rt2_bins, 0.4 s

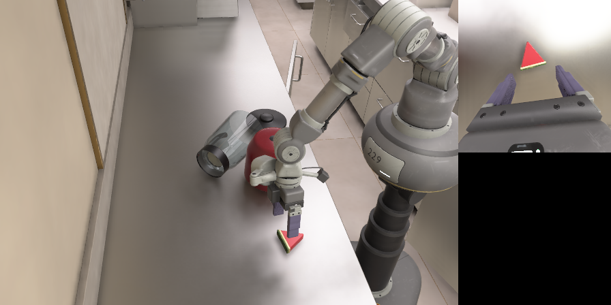R 552 59 80, 5 16 -99, 22 96 16, 82. Camera 1054 626 918, -39 -67 -64, -87 50 1

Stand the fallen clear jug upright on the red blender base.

0 112 88 190 160 118 97 129
